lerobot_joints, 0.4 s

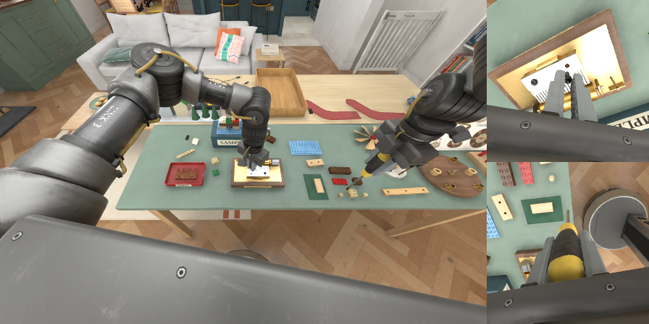R joints 131 42 -125 127 -68 20 -118, 432 -300 296, 0 0 -100, -96 -29 0, 29. L joints 94 4 -111 93 -69 3 149, 491 43 116, -1 0 -100, 50 86 0, 10. Torso joints 781. Base. Head 10 54. Camera 122 12 666, 57 10 -81, 17 -98 0
{"right_j1.pos": 130.9, "right_j2.pos": 42.3, "right_j3.pos": -124.9, "right_j4.pos": 126.7, "right_j5.pos": -68.1, "right_j6.pos": 20.1, "right_j7.pos": -117.6, "right_grip.pos": 26, "left_j1.pos": 94.2, "left_j2.pos": 4.2, "left_j3.pos": -110.9, "left_j4.pos": 93.4, "left_j5.pos": -69.4, "left_j6.pos": 3.4, "left_j7.pos": 148.8, "left_grip.pos": 9, "t1.pos": 780.7, "forward.pos": 0.0, "left.pos": 0.0, "turn_left.pos": 0.0, "pan.pos": 10.0, "tilt.pos": 54.4}

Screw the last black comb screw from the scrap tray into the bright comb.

{"right_j1.pos": 130.9, "right_j2.pos": 42.3, "right_j3.pos": -124.9, "right_j4.pos": 126.7, "right_j5.pos": -68.1, "right_j6.pos": 20.1, "right_j7.pos": -117.6, "right_grip.pos": 0, "left_j1.pos": 92.9, "left_j2.pos": 4.3, "left_j3.pos": -111.3, "left_j4.pos": 93.1, "left_j5.pos": -68.6, "left_j6.pos": 1.7, "left_j7.pos": 148.7, "left_grip.pos": 0, "t1.pos": 780.9, "forward.pos": 0.0, "left.pos": 0.0, "turn_left.pos": 0.0, "pan.pos": 9.8, "tilt.pos": 54.4}
